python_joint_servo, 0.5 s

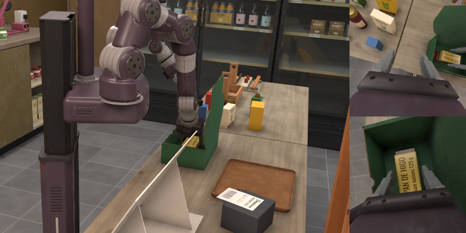R joints -39 24 74 73 143 26 10, 334 108 877, 21 50 -84, 92 -38 0, 72. L joints 56 29 19 132 108 40 0, 341 366 1018, 62 -17 -77, -26 -96 0, 70. Torso joints 816. Base. Camera 65 -1439 1510, 12 94 -32, 99 -11 6
right.servo_j([-0.678, 0.418, 1.297, 1.275, 2.494, 0.451, 0.167])
right.gripper.move(0.072)
left.servo_j([0.983, 0.506, 0.323, 2.301, 1.886, 0.694, 0.008])
left.gripper.move(0.070)
torso.move(0.816)
base.move(0.000, 0.000, 0.000)

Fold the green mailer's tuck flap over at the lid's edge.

right.servo_j([-0.702, 0.073, 1.314, 1.585, 2.500, 0.434, 0.186])
left.servo_j([0.983, 0.526, 0.339, 2.284, 1.907, 0.700, -0.019])
torso.move(0.823)
